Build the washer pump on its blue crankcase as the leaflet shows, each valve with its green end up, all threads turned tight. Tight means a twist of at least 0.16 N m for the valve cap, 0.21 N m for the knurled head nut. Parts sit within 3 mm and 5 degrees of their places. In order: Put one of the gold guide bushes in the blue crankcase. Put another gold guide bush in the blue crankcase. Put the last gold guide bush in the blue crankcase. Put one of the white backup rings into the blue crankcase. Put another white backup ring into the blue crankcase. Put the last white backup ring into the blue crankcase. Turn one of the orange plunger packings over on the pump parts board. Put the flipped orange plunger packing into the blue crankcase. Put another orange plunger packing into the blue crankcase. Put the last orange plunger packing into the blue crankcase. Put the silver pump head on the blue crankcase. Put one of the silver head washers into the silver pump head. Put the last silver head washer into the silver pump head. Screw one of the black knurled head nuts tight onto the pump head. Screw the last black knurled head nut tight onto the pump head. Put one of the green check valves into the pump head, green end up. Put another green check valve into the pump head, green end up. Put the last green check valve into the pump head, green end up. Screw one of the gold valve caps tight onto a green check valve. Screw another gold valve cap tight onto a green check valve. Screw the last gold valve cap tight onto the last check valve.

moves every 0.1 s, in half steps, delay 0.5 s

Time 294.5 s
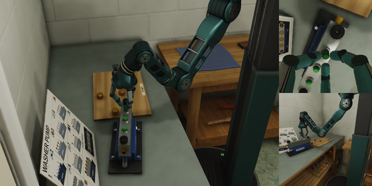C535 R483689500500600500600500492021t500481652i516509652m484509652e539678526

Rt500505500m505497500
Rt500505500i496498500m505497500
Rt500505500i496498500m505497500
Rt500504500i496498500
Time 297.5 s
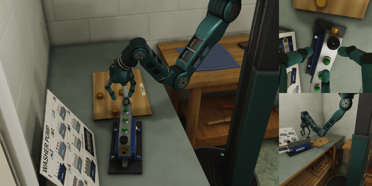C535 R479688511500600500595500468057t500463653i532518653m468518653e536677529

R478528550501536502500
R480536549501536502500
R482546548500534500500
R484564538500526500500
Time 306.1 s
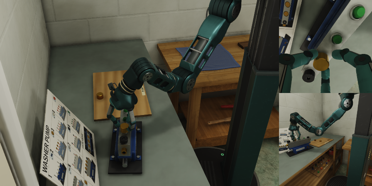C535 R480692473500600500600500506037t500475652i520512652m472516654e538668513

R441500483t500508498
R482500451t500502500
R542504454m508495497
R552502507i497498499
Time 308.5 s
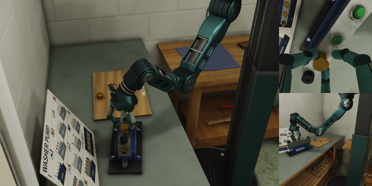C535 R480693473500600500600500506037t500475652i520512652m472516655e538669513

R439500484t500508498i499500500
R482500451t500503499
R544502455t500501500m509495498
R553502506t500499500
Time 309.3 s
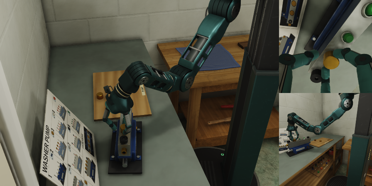C535 R483694469501600501600499506036t500476652i526515654m478512652e540669511

R544504455t500500499m509495497
R553502506t500499500i497498499
R516498559i493496497m501500499
R465500540t500505499i497498499m499500500
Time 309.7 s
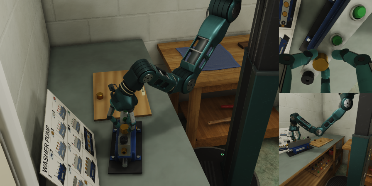C535 R480694473500600500600500506037t500475652i520511652m472516655e538669513

R440500482t500508498i499500500
R480498449t500503499
R541502455t500501500m509495498
R552502507t500499500m504498499
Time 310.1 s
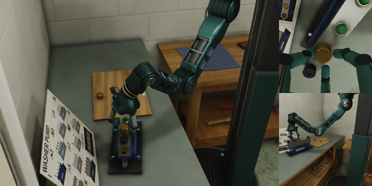C535 R485694475500600500600500506035t500472653i520512652m478513652e542673515

R519498559i492496497m501499500
R467500542
R439498484t500508498i499500500
R480498449t500503500
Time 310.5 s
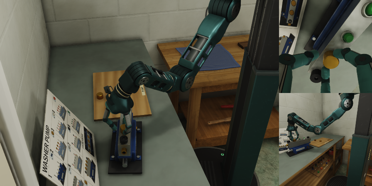C535 R483694469501600501600499506036t500476652i527515654m478512652e541669511

R542502454t500501500m509495497
R552502507
R522498559t500499500i492496497m501500500
R495500545i497498499
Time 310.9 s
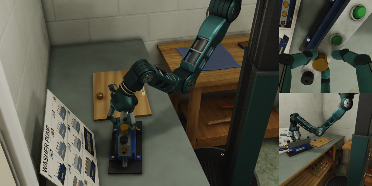C535 R480694473500600500600500507037t500475652i520511652m472516655e538669513

R483500495t500509497i499500499
R483498475t500506498
R489500480t500505499i501500500m502499499
R496500488
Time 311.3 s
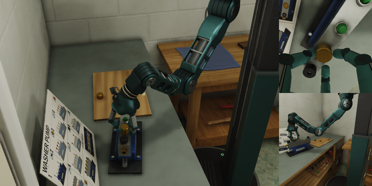C535 R485694473499600500600501506036t500468654i521512652m480512652e542673515

hold
hold
Rt500500499
Rt500501500i499499500
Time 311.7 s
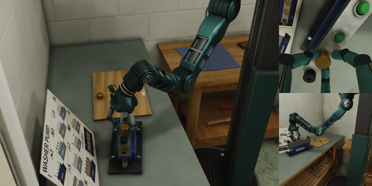C535 R483694472500600500600500506032t500476652i520511652m478513653e540670513

R500504500t500499500i497498500
hold
R501502502t500504499i494497498m507496498
R500502500500504500500t500513495i485491492m517490492
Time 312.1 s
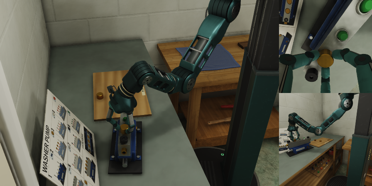C535 R483694472500600500600500506031t500477652i521512652m479512652e540670513

R500500500500516500500t500517492i480488488m522487488
R500500500500528500500t500519491i477487486m524486485
R500500500500536500500t500522489i474485483m528484482
R500498500500538500500t500525487i470483479m531482478
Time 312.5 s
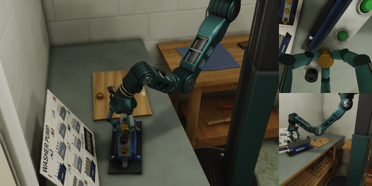C535 R483694472500600500600500506030t500476652i519511652m479512652e540670513

R500498500500538500500t500527484i467481475m534481474
R500498500500536500500t500530481i465480471m537479470
R500498500500528500500
R500498500500520500500t500530482
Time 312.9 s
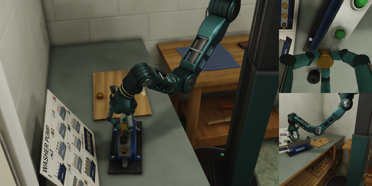C535 R483695472500600500599500488026t500479651i518510651m481511652e540669511

R500500500500498500500
hold
hold
hold
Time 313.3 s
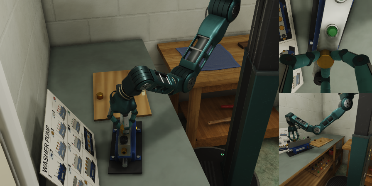C535 R483695472500600500594500465026t500479651i518510651m481511651e540666509

hold
R500498500t500525485i469482477m533482476
R500496500t500511495i485492493m515492493
R500492500t500499500i500500501m500500501
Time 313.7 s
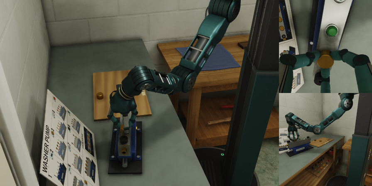C535 R483695472500600500594500467026t500479651i518510651m481511651e540667509

R500486503t500499500i501500500m499500500
R497472510500504500500t500499499i501501499m499501499
R495460522500504500500t500499500i501501499m499500499
R483464552500504500500t500496500i504502500m498501499
R472476581500506500500t500489501i510506501m491505500
R466492599500506500500t500488501i511506501m490506501
R465504604502506499500
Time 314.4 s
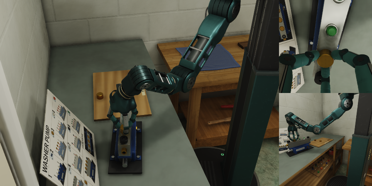C535 R483693472500600500594500466031t500477652i520511652m479512653e539666509

R465514604502506499500
R467516603500506500500t500498500i502501500
R465516604500506500500
R465516604500506500500
